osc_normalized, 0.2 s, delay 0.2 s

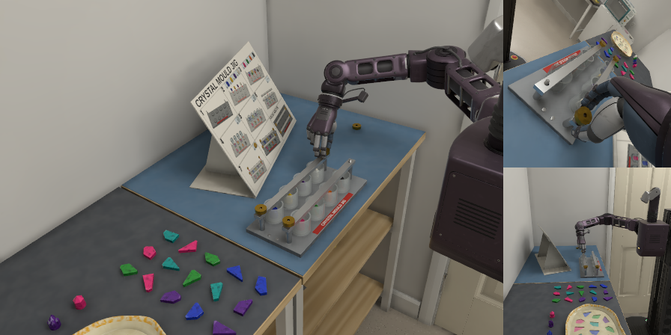R 506 -164 76, 0 0 -100, -21 98 0, 35, tips 12 16 105, 20 63 106, 6 64 105, -8 34 56, -18 32 50. Base. Camera -94 720 759, 58 -58 -57, -73 -68 -6

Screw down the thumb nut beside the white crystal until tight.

[0.000, 0.000, 0.000, 0.000, 0.000, 0.000, 0.79, 0.000, 0.023, 0.000, 0.000, -0.029, 0.000, 0.000, -0.025, 0.000, 0.000, 0.000, 0.000, 0.000, 0.000, 0.000, 0.000, 0.000, 0.000]
